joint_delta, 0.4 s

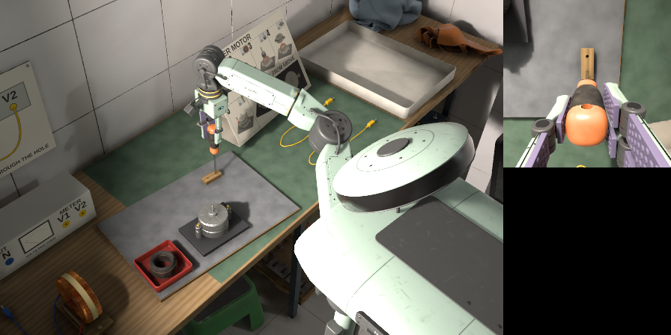R joints 46 111 -78 71 -73 107 -59, 795 -75 1036, 0 0 -100, 100 -1 0, 31. Torso joints 613. Base. Camera -247 676 2148, 54 -47 -70, -65 -76 0

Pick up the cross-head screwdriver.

R491516507474505518482469
